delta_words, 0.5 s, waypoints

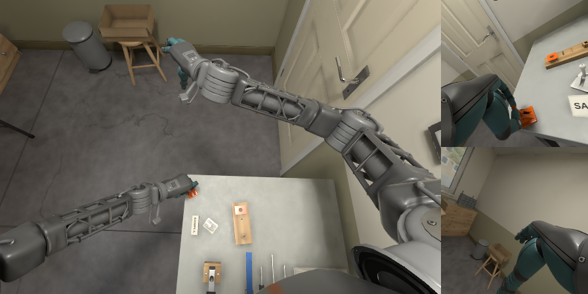R -137 481 443, -41 83 38, -41 -54 74, 96, tips 15 -12 123, 21 106 124, 4 106 125, -13 107 122. L -123 803 134, 16 98 8, -83 18 -53, 0, tips 19 -35 107, 20 -54 108, 6 -45 63, -10 -43 56. Base. Camera 844, 0 93 36, 100 0 0

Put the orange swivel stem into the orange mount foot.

R right 0 L right 1 down 1 tipnear 2 tipleft 6t499495498i500504498m500500500r500500500 B500500500
